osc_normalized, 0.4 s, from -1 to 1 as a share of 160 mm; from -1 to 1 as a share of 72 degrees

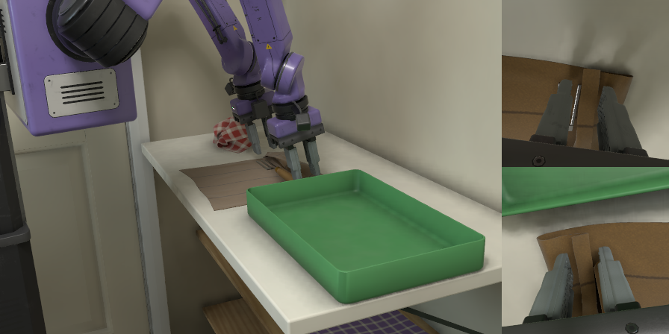R 462 -138 39, 20 -3 -98, -97 13 -20, 28. L 493 83 38, 20 -3 -98, 97 -13 20, 29. Base. Camera -156 -1108 426, 43 85 -31, 88 -47 -5

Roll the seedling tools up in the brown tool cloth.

[-0.522, 0.079, 0.099, 0.017, 0.130, -0.002, 0.40, -0.524, 0.080, 0.099, 0.019, 0.129, -0.005, 0.39, 0.000, 0.000, 0.000]
